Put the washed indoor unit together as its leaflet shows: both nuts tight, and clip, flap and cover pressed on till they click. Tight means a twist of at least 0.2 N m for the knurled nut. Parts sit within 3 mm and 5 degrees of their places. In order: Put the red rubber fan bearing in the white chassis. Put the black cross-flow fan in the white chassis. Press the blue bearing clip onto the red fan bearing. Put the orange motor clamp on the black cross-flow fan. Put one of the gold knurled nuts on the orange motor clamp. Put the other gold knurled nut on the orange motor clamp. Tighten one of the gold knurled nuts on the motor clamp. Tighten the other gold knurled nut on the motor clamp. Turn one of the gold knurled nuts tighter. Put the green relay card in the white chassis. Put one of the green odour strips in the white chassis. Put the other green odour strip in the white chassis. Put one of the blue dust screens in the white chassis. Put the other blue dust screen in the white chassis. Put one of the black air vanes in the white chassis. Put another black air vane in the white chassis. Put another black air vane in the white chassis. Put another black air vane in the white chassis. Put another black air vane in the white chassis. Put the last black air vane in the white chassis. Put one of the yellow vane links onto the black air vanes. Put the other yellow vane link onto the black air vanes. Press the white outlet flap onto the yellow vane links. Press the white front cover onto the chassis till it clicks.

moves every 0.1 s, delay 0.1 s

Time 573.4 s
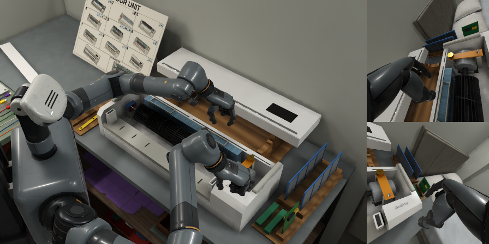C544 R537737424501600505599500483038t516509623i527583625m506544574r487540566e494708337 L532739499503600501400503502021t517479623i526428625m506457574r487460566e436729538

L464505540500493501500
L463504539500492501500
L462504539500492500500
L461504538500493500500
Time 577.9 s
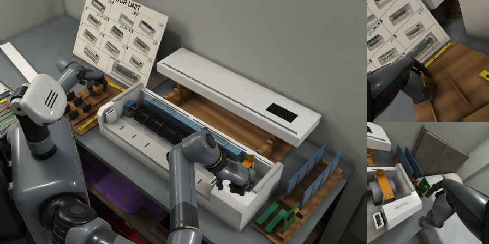C544 R537737423501600505599500483038t516509623i527583625m506544574r487540566e494707337 L402784594502600504431504428021t517479623i526428625m506457574r487460566e343764502

hold
Lt500496501i499506500
Lt500496500
Lt500495500i499506500
Lt500494500i499506500
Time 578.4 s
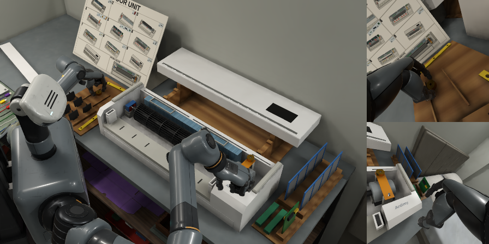C544 R537737423501600505599500483038t516509623i527583625m506544574r487540566e494707337 L402784594502600504431504428017t516478624i525433625m506457574r487460566e343764503

Li499506500
Lt500494500i499506500
Lt501493499
Lt501492498i500506498
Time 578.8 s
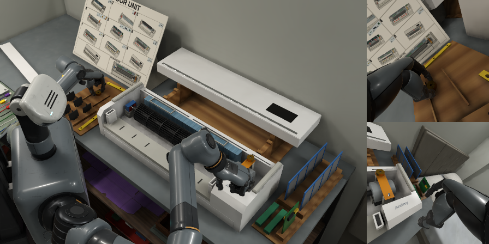C544 R537737423501600505599500483038t516509623i527583625m506544574r487540566e494707337 L402783594502600504431504428012t516476624i525438626m506457574r487460566e343764503

Lt502484496i499514495m500500498r500499498
Lt502476492i498522490m500500497r500500497
R500495501 Lt503474492i498523490m500500497
R500485501 Lt504474492i498523489m500500497r500500497
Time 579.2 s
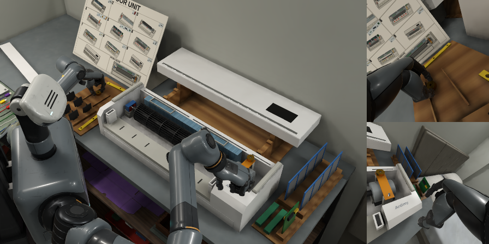C544 R537737423501600505599500483038t516509623i527583625m506544574r487540566e494708337 L402784594502600504431504428009t515474623i525440625m506457572r487460564e343764503

R500474501 L500495501500501500500m500500497r500500497
R500465501 L499482501i498523489m500500497
R500464500e501483506 L499465500500502500500t507475493i498523490m500500497r500500497
R500470499e498478503 L500452499500504500500
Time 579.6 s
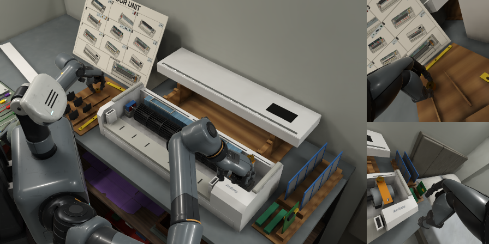C544 R537724424501600505599500483038t516509623i527583625m506544574r487540566e495704339 L402779595502600504430504428009t513474623i525441625m506456569r487460561e342763504

R500479499e498483502 L502446498500505500500t508475492m500500497r500499497
R500489500e499492501 L505446497500505500500
L515451493500506500500e501480524
R501500500 L528461487500507500500i498524489m500499498r500499499
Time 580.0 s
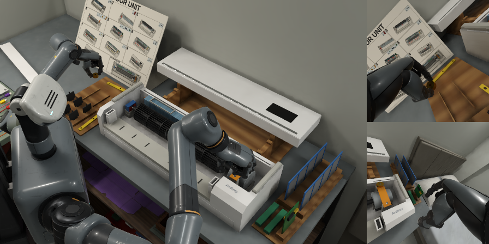C544 R537717424501600505599500483038t516509623i527583625m506544574r487540566e494697340 L404756594502600504425504434009t514473623i525440625m506456566r487459558e341756513

L538473482500507500500
L545486479500507500500
L548495477500507500500
L549499477500507500500
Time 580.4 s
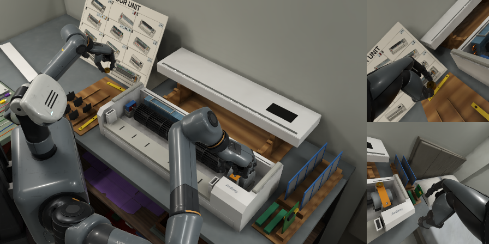C544 R537717424501600505599500483038t516509623i527583625m506544574r487540566e494697340 L421746585502600504419504442009t514473623i525440625m506455564r487458557e345750522

L549500477499507499500t508476492r500499499
L549500476500507499500
L549500476500507500500
L548500477500507500500
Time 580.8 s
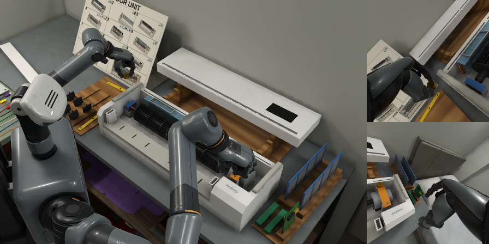C544 R537717424501600505599500483038t516509623i527583625m506544574r487540566e494697340 L443746575502600503413504451009t515473623i525440625m506455564r486457556e351747529

L548500477500507499500e519483520
L549499476500507499500
L547499474500507499500
L547500473500507499500
